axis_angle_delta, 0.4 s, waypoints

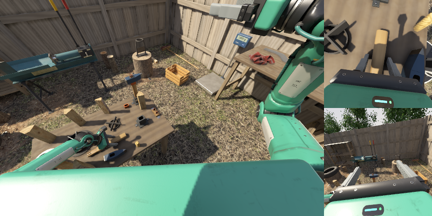R 496 -190 723, 81 59 -7, 59 -81 4, 110. L 421 332 17, 26 -44 -86, -86 -50 0, 55. Base. Camera 128 -2 785, 60 -2 -80, -4 -100 0

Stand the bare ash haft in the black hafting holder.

right position: 0.0 0.0 0.0
left position: 0.1 0.1 0.2; rotation: 0.37 -0.79 0.49 0.1; gripper: 0.0
base: 0.0 0.0 0.0
